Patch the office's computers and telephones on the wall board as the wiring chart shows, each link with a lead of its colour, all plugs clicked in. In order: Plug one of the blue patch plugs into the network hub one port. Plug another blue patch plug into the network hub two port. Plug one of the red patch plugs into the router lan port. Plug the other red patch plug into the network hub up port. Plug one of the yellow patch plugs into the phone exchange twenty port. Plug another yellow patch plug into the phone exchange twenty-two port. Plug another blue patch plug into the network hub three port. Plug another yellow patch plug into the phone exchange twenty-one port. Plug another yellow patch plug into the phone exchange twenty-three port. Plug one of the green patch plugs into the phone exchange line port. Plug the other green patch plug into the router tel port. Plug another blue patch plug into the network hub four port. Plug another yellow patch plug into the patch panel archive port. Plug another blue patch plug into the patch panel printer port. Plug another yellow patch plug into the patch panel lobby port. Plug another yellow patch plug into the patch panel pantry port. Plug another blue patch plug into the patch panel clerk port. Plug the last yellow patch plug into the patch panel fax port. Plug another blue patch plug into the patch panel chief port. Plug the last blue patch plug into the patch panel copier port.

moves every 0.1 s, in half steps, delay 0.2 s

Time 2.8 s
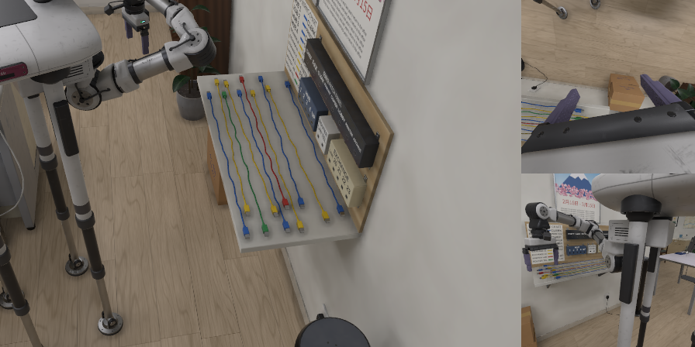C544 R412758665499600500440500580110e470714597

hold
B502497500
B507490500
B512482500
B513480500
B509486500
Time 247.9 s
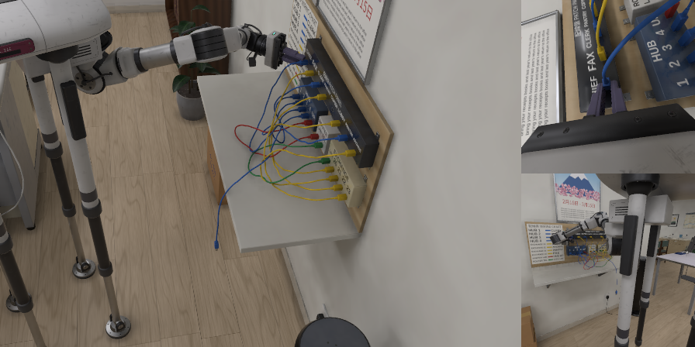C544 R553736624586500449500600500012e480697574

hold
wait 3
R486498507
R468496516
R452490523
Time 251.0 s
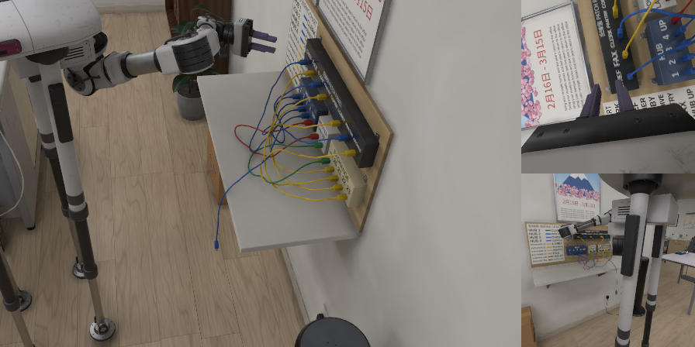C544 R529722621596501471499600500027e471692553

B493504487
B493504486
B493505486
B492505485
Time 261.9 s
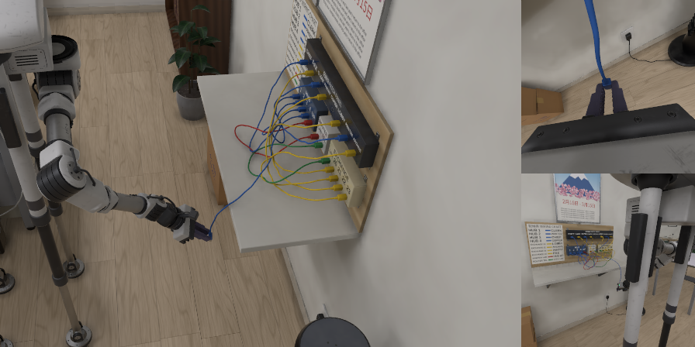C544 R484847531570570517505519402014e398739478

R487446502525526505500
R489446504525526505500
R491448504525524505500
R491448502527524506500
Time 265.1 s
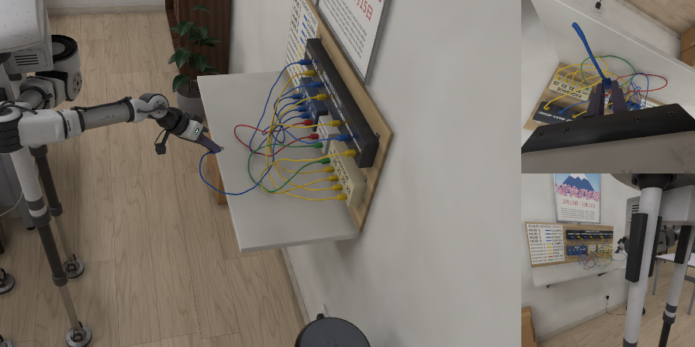C544 R489759538569570517441541570014e374705479

R534456511525526505500e534486505
R538456512525526505500e539484508
R542456515525526505500
R546458516525524505500
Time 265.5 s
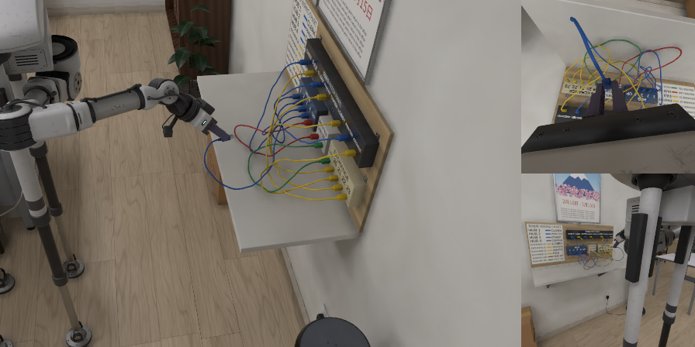C544 R496749541569571517455523586014e381702479

R554458517522522504500
R563458521518518504500e573512511
R576462526510510502500e586514518
R590468529e592500529
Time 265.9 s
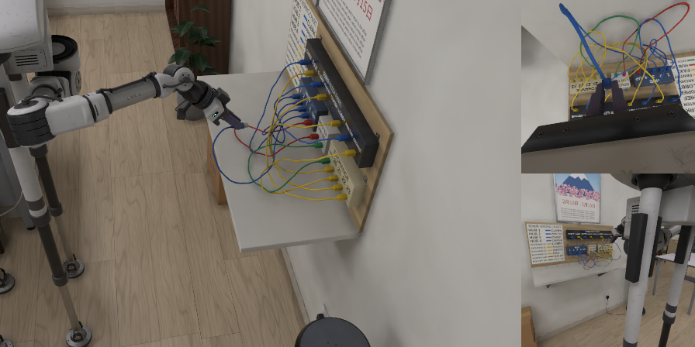C544 R506740544568571517471505596014e391699482

R596474532e592490539
R597482534e589494543
R598494532e586502546
R598502532e586508550
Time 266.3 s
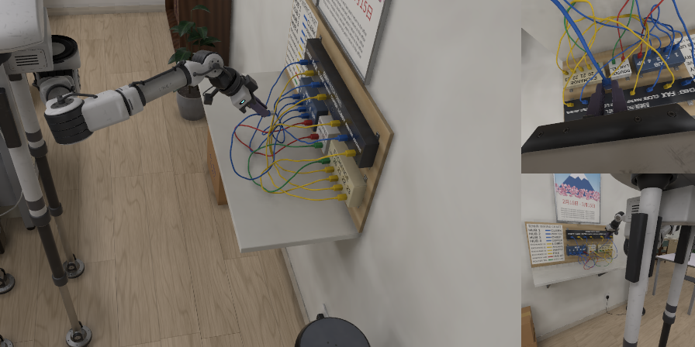C544 R525733550568571517475500597014e411700488

R592510529500500498500e578514549
R585514525e566516546
R566514518e551514539
R545514509e533512527
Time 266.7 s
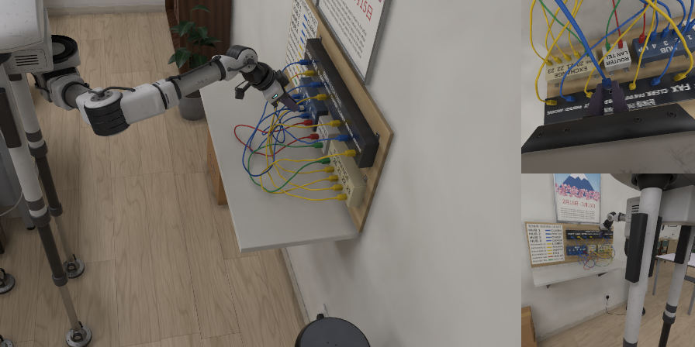C544 R546733557568571517475500597014e429702498

R524508503
hold
hold
hold
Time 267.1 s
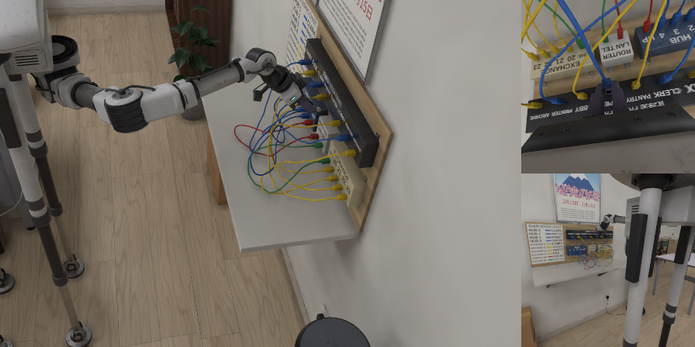C544 R556736560568571517475500597014e438704505

hold
hold
hold
hold
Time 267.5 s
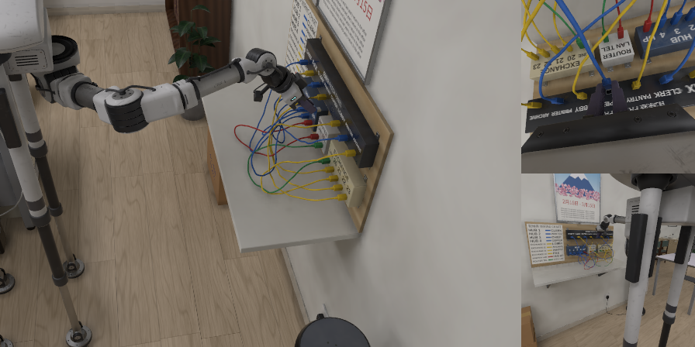C544 R556736560569571517475501597014e437704505

hold
R508500500
R518498500
R526500501
R526500501502502500500
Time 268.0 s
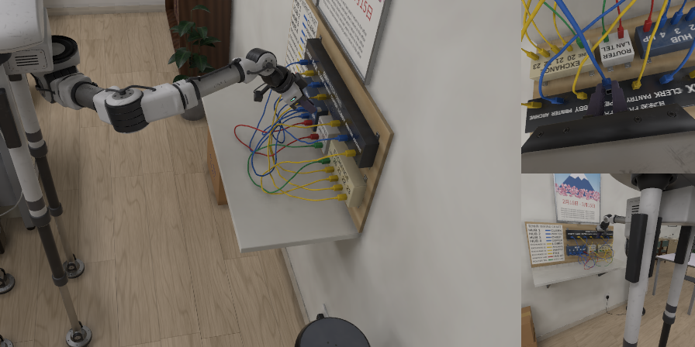C544 R557736560569571517475501597014e438705505

R521500498
R516498499500500500500
hold
hold
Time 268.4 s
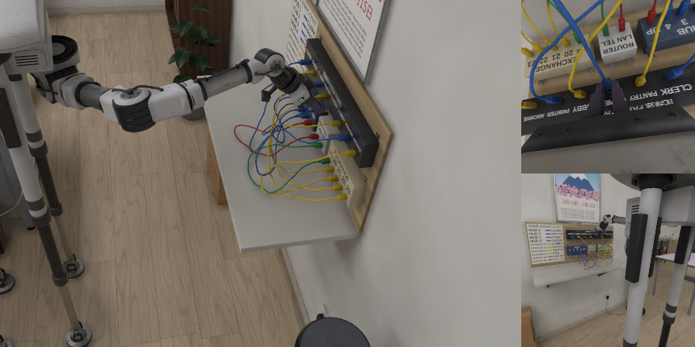C544 R562736560568571517476500597014e442706508

hold
R502500500
R508502502
R512502502
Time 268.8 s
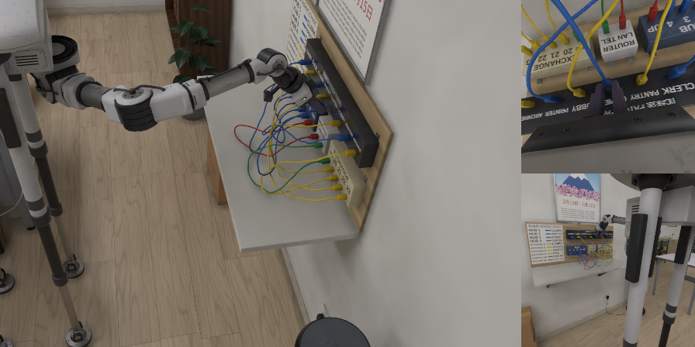C544 R563735560569571517476500597014e442707509

R512500502
R510500502
R510500502
R512500502500500498500
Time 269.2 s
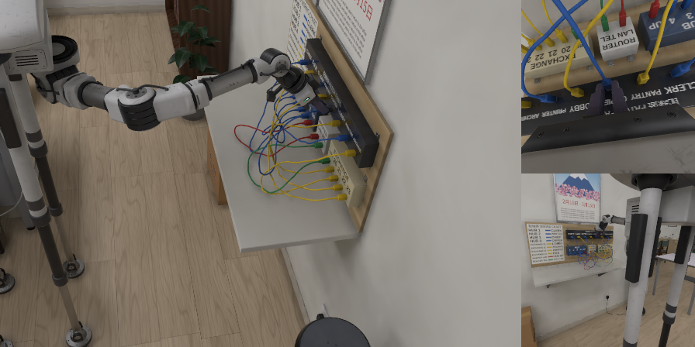C544 R565735561568571517476500597014e444707511

R514500503
R516500503
R518500504e508496512
R520500504
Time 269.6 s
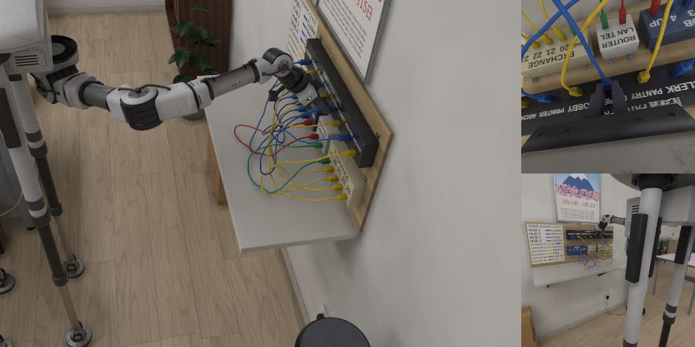C544 R567735561568571517476500597014e445708512

R520502504
R518502504
hold
R516502503
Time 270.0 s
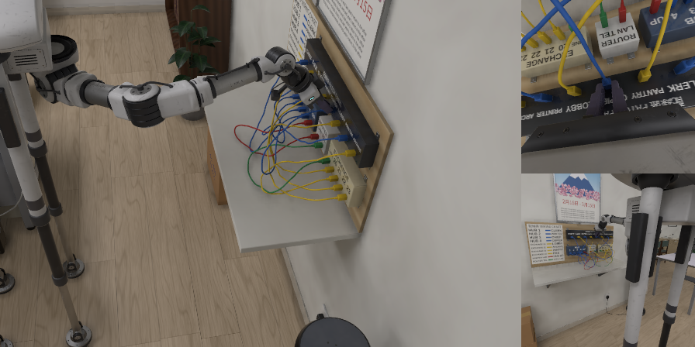C544 R568735561567572517476500597014e447707514

R512502502
R506502501
R502502500
R500502500
hold
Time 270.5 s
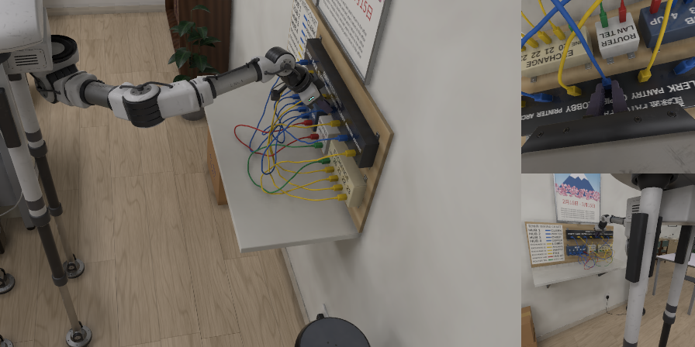C544 R568735561568571517476500597014e446707514

hold
R502500500500500500513
hold
hold
hold
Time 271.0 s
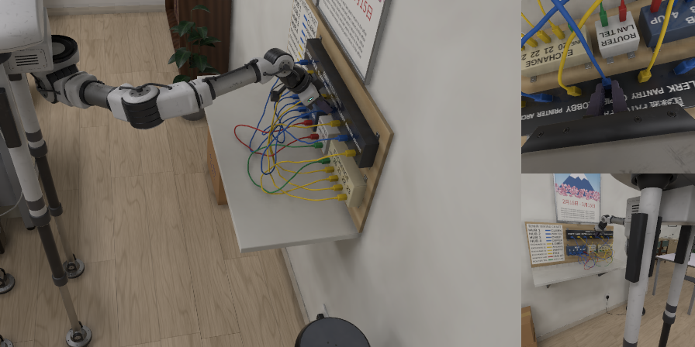C544 R568735561569570517476500597014e446707513

hold
hold
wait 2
R486490497
R471480492
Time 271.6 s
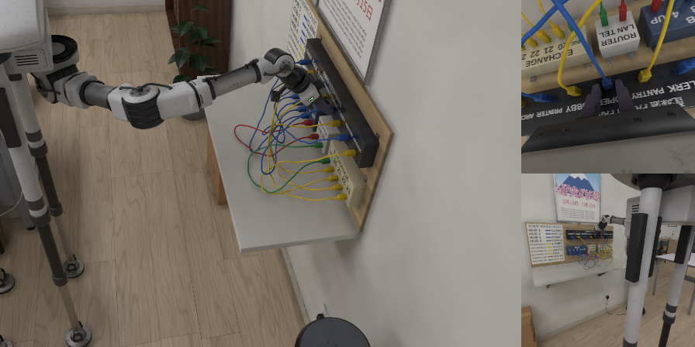C544 R568736561569570517476500597027e446707513

R449472488e464476466
R436472485e452472457
R424474482e443474451
R417482479e435476450
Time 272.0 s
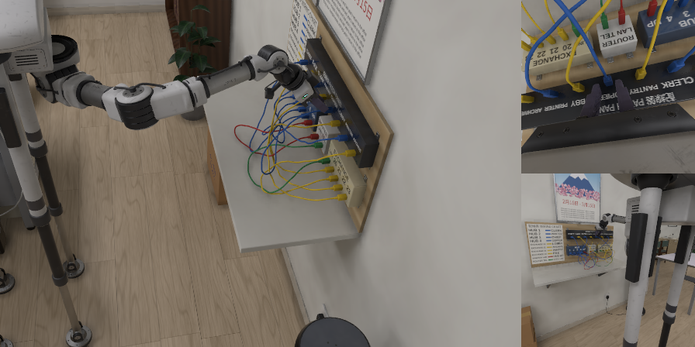C544 R562732560569570517476500597027e441705509

R413490478
R413496478
R418500481500498502500e435490460
R428502483
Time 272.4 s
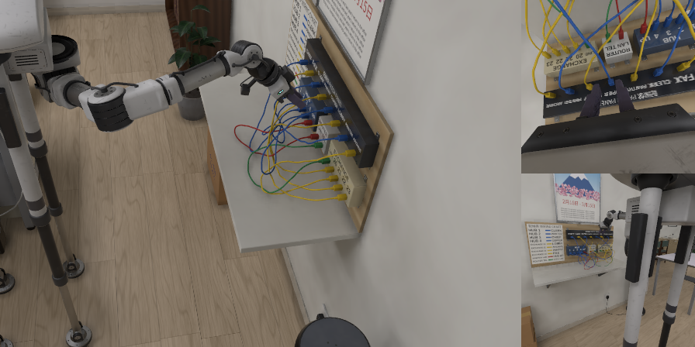C544 R545728555569570517476500597027e427700498

R444504486
R461504490500500502500
R480504496
hold
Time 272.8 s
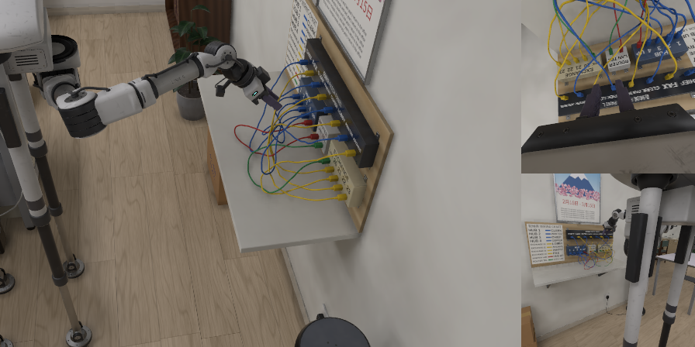C544 R529728552569570518475500597027e415699490

R498500500
hold
hold
hold
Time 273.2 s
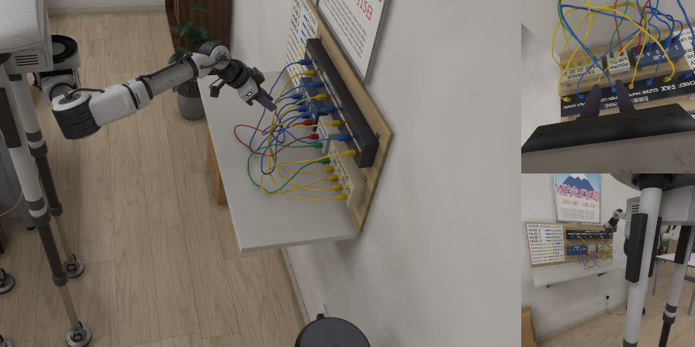C544 R527728551568571517476500597027e413699489

hold
hold
hold
hold
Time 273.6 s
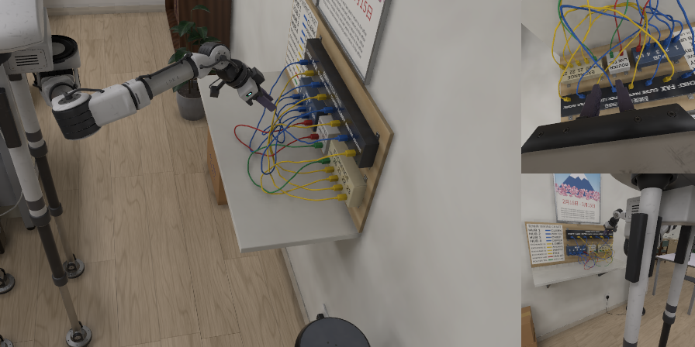C544 R526728551568571517476500597027e412699489

hold
hold
hold
hold
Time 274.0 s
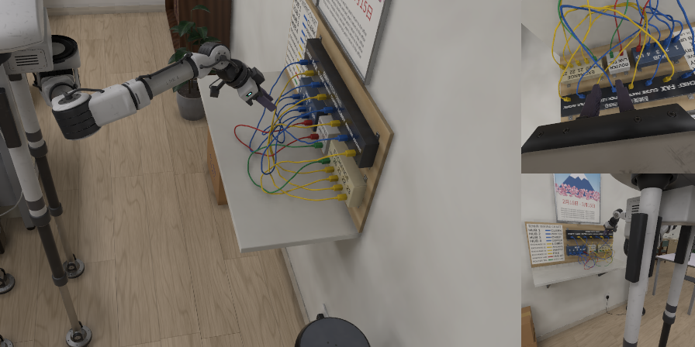C544 R526728551568571517476500597027e413699489

done
